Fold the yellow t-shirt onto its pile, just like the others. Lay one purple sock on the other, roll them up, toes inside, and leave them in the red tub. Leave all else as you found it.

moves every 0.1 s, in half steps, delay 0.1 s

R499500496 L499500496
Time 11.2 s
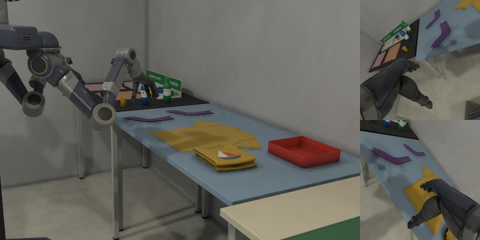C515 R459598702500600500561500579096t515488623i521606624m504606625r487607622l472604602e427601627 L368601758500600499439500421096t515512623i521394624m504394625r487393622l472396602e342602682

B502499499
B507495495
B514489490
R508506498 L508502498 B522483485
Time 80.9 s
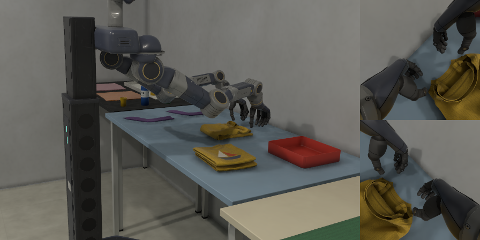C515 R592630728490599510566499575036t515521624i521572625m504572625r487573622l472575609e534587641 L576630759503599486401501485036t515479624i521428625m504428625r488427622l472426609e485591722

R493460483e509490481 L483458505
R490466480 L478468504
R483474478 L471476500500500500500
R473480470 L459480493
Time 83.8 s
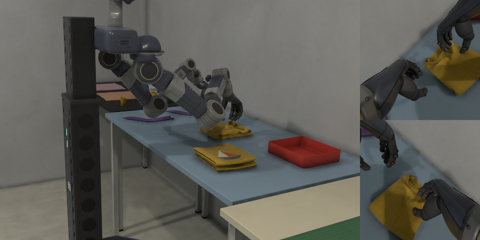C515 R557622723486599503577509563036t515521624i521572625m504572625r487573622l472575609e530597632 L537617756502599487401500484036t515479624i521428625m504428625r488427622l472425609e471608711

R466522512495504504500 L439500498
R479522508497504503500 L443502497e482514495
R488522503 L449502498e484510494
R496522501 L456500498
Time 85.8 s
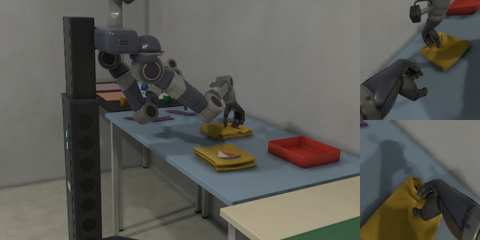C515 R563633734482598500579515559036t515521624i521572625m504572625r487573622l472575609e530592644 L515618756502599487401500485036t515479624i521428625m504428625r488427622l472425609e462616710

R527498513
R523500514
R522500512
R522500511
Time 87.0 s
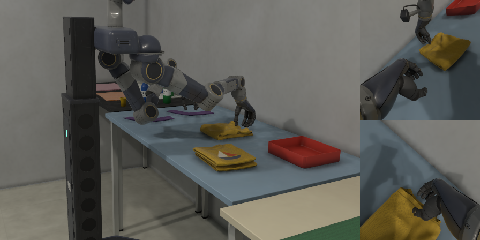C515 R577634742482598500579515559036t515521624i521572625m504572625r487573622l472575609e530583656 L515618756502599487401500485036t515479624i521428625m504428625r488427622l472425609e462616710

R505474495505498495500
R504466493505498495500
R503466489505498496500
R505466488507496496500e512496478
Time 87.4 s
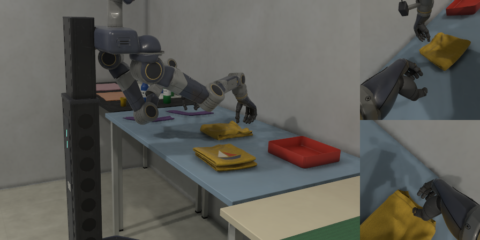C515 R578629741485599502579510560036t515521624i521572625m504572625r487573622l472575609e531583653 L515618756502599487401500485036t515479624i521428625m504428625r488427622l472425609e462616710

R504472486505496495500
R501476481505496496500
R490482472504496499500
R481484462503496497500
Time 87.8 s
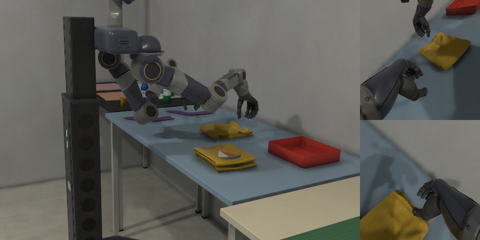C515 R580622738488599506578505563036t515521624i521572625m504572625r487573622l472575609e533584647 L515618756502599487401500485036t515479624i521428625m504428625r488427622l472425609e462616710

R474486451503494497500
R466488445504492499500
R460490440502492499500
R459490441502494499500
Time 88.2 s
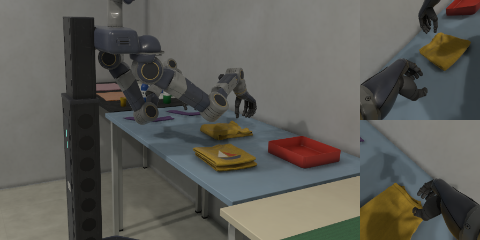C515 R574619728490599509575501566036t515521624i521572625m504572625r487573622l472575609e533591636 L515618756502599487401500485036t515479624i521428625m504428625r488427622l472425609e462616710

R460492445502494499500e487526447
R461496451500492500500e487520454
R463500456498492501500e485520463
R464500460499494502500
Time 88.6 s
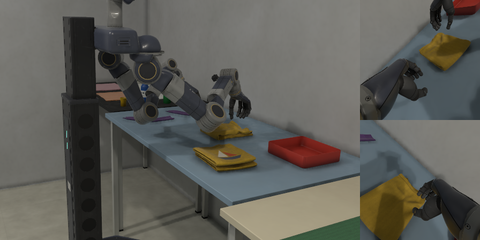C515 R566618716491599510571499570036t515521624i521572625m504572625r487573622l472575609e530598623 L515618756502599487401500485036t515479624i521428625m504428625r488427622l472425609e461616710

R464500462499494502500
R463500465500494500500
R464500467500494500500
R465498470498494501500
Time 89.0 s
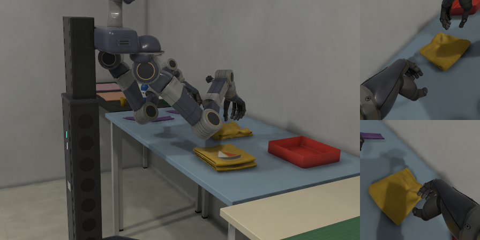C515 R558618708490599510568500573036t515521624i521572625m504572625r487573622l472575609e525603616 L515618756502599487401500485036t515479624i521428625m504428625r488427622l472425609e461616710

R479498483
hold
hold
hold
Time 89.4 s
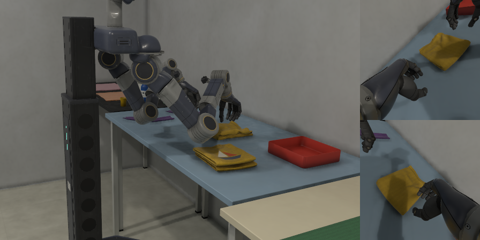C515 R554618704490599509566500575036t515521624i521572625m504572625r487573622l472575609e523605614 L515618756502599487401500485036t515479624i521428625m504428625r488427622l472425609e462616710

hold
R498498499
L498500499
hold
hold
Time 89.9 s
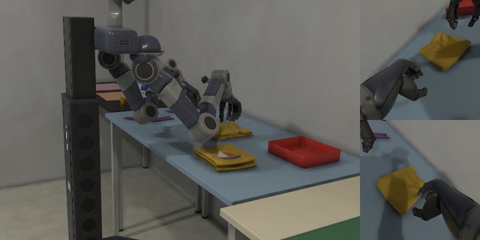C515 R554618704490599509566501575036t515521624i521572625m504572625r487573622l472575609e523605614 L515618756502599487401500485036t515479624i521428625m504428625r488427622l472425609e461616710

R494502500501498498500t500501500r500499500l500499500 L500502494501500496500t500499500i500499500r500501500l500501500
R489504499505498495500i500499500m500499500 L503504487500500494500t500495499i500502500m500501500
R486506496504498491500 L505506480502498491500t500499500i500499500m501500500
R486508496505498488500 L508508475503496489500t500496500i500502500m500501500
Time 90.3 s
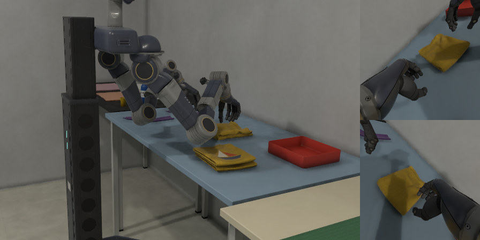C515 R553619703492599510565497576035t515522624i521572625m504572625r487572622l472574609e521606613 L516619754505599487401503484033t515477624i521429625m504428625r488428622l472426609e459617709

R484512496507496488500 L508510471503496487500t500502500i500500501
R482512495507496488500e467522480 L507512467504496484500t500501500i500501500
R480512495508498485500 L509514464506496484500
R478512494508496483500 L511514464503496482500
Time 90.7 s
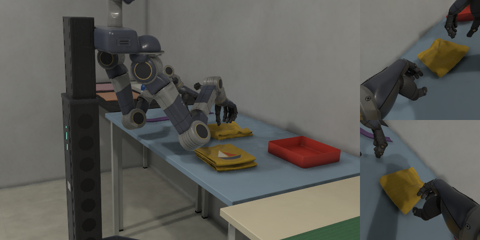C515 R550621703502599515563487577034t515522624i521571625m504571625r487572622l472574609e515611609 L519621747516598491403514482033t515477624i521429625m504429625r488428622l472426609e448622705

R478514494508496483500 L511514464503496482500
R480516495508498485500 L511514464505494482500
R480516495509498487500 L511514464503494482500
R480512495507498488500 L509514466504496484500
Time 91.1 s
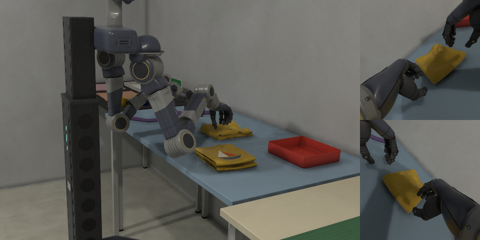C515 R546625702513597522559475577034t515522624i521571625m504571625r487572622l472574609e502618606 L522624739529596495406527479033t515477624i521429625m504429625r488428622l472426609e429626707

R482510495507498488500 L506512471504498486500
R484510496507498490500 L506510476503498489500
R489508497506498490500 L505508480504496491500
R491504498502498493500 L505506482502498491500
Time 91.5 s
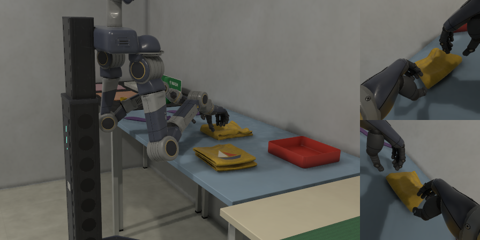C515 R543627701521594528555465576034t515522624i521571625m504571625r487572622l472574609e486624606 L525627733538593498410536477033t515477624i521429625m504429625r488428622l472426609e416627715

R493502498501500498500 L501504489501500496500
hold
hold
hold
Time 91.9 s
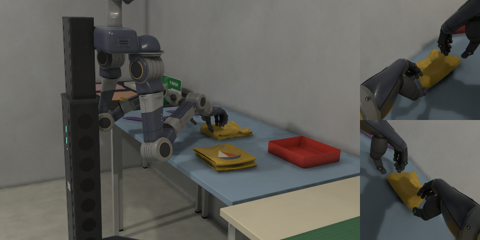C515 R542627701523593529554463576034t515522624i521571625m504571625r487572622l472574609e480625607 L525628732540592500411539477033t515477624i521429625m504429625r488428622l472426609e412627718

R498500501 L498498501
R497500503 L497498503 B500500499
R497498505500498500500 L495498505500498500500 B500499497
R496498507 L494500508 B500499495
R495500512500498500500 L492500508500498500500 B499498494
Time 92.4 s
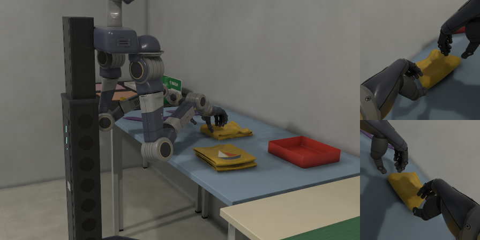C515 R542627701523593529554463576034t515522624i521571625m504571625r487572622l472574609e481625607 L525628732540592499411539477033t515477624i521429625m504429625r488428622l472426609e413627718

R494500514500498500500 L489498511500496500500 B499498493
R490498517500496500500 L487498514 B500498491
R489498520500496500500 L486500518500496500500 B500497490
R490500524502496499500 L486500523500494500500 B499496489
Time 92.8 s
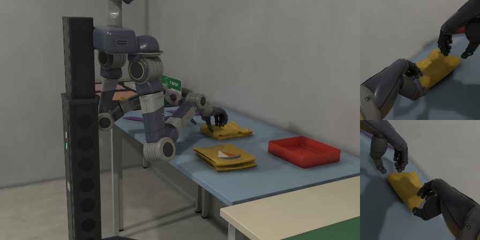C515 R542627701523593528554464576034t515522624i521571625m504571625r487572622l472574609e484624605 L525627731540592499411539477033t515477624i521429625m504429625r488428622l472426609e412626719

R491500525502494499500 L483498521500494500500e480496518 B499496487
R489498526500494500500 L481498522499496498500 B500497486
R486498531500494500500 L480498526500496500500 B500496485
R486500533499494498500 L480500533500492500500 B499495484
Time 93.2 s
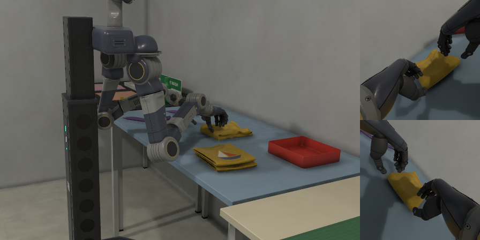C515 R542627701523593529554463576034t515522624i521571625m504571625r487572622l472574609e487623603 L525627731541591499411539477033t515477624i521429625m504429625r488428622l472426609e411625722

R486498533500494500500 L480500531502492499500 B499495483
R485498535502492499500 L475498530502494499500 B499495481
R484498538502492499500 L474498534500492500500 B499495480
R482498540500492500500 L475500536500492500500 B499495480
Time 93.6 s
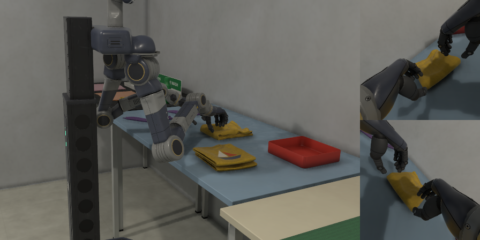C515 R542628701523593528554463576034t515522624i521571625m504571625r487572622l472574609e491622599 L525628731541591500411539477033t515477624i521429625m504429625r488428622l472426609e410624723

R483500542500492500500e540486516 L475500536500492500500 B499494480
R483500544500492500500 L473500539500492500500 B499494479
R481498543502492499500 L473498537500492500500 B499494478
R481498545502490499500 L471498539500490500500e469484517 B499494477
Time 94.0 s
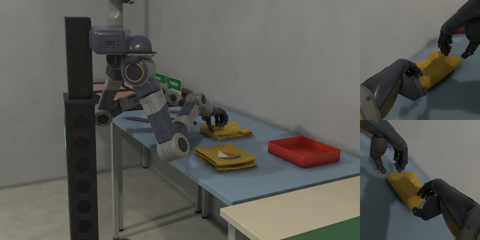C515 R542628701523593528554464576034t515522624i521571625m504571625r487572622l472574609e496619597 L525628731541591499411539477033t515477624i521429625m504429625r488428622l472426609e409621725

R480498547500490500500 L470498542500490500500 B499494476
R480498547500490500500 L470500542500490500500 B499494476
R482498547502492499500 L470500542500490500500 B499493477
R482498547502492499500 L470500542500492500500 B499493477
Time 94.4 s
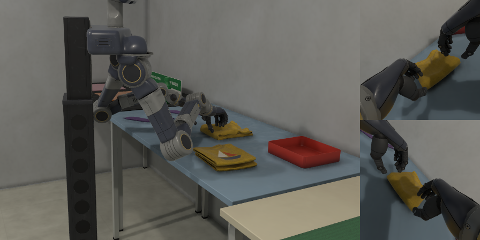C515 R542627701523593528554464576034t515522624i521571625m504571625r487572622l472574609e499616594 L526628731541591499411539477033t515477624i521429625m504429625r488428622l472426609e408617727

R479498545499490498500 L470498540500492500500 B499493476
R479500545500490500500 L470498542500490500500 B499494476
R482498547502490499500 L472498541500490500500 B499494476
R482498547502490499500e526484528 L472500541500490500500 B498494476
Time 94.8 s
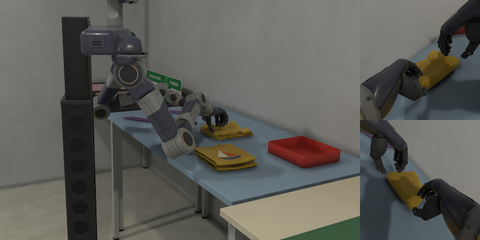C515 R542628700523593528554464576034t515522624i521571625m504571625r487572622l472574609e500614593 L526628731541591499411539477033t515477624i521429625m504429625r488428622l472426609e406613727

R481498545500492500500e525482528 L471500539500490500500e469476509 B498493477
R479498543500492500500e519484530 L471498539502492499500e469474509 B499493477
R481498543502492499500 L471498539502492499500e472476504 B499494478
R485500542502492499500 L473500539500492500500 B499495478
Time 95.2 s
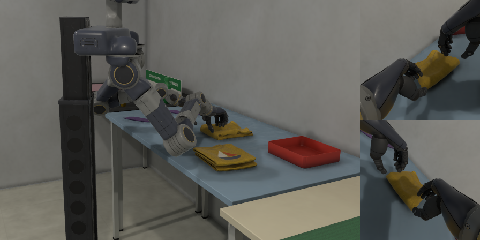C515 R542627700523593528555464576034t515522624i521571625m504571625r487572622l472574609e501610591 L526627731541591499411540478033t515477624i521429625m504429625r488428622l472426609e405608727

R483500542500490500500 L473500537500492500500 B499494479
R482498540500492500500 L474500534500492500500 B499494480
R484498538500492500500 L476498532500492500500 B499495481
R485496535502492499500 L478498531501492502500 B499495481
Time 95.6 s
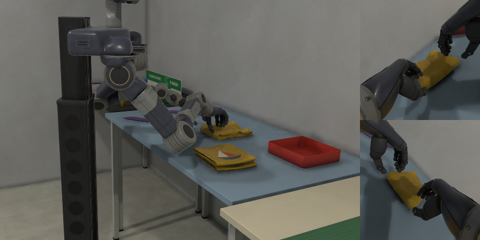C515 R542628700523593528555464575034t515522624i521571625m504571625r487572622l472574609e501607590 L526628730541591499411540478033t515477624i521429625m504429625r488428622l472426609e404603726

R487498535502494499500 L478498531500492500500 B499495482
R486498531499494498500 L479498529500494500500 B500496484
R485498529499494498500 L480498526500494500500 B500496485
R489500528500494500500 L484500523500494500500 B499496486
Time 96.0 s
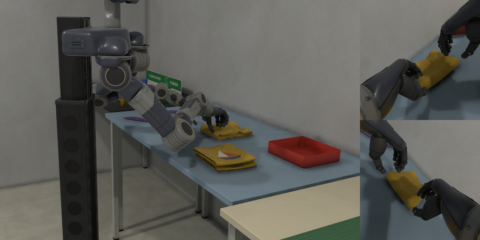C515 R542627700524593528555463575034t515522624i521571625m504571625r487572622l472574609e500605590 L526628730540591499411539478033t515477624i521429625m504429625r488428622l472426609e404598726

R490498524502494499500 L483500521502494499500 B499496487
R489496520502496499500 L483498519 B500497488
R491498519500496500500 L486498516500496500500 B500497489
R493500519 L490498515 B499497491
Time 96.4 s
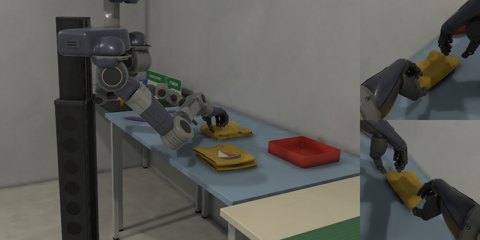C515 R543627699524593528555463575034t515522624i521571625m504571625r487572622l472574609e499603589 L526628730541591499411540478033t515477624i521429625m504429625r488428622l472426609e404595725

R494498514500498500500e507490509 L491498513500498500500 B499498493
R493496510 L490498509500498500500 B500499494
R494498508500498500500 L491500507500498500500 B500499495
R497500503 L495500504500498500500 B500499497
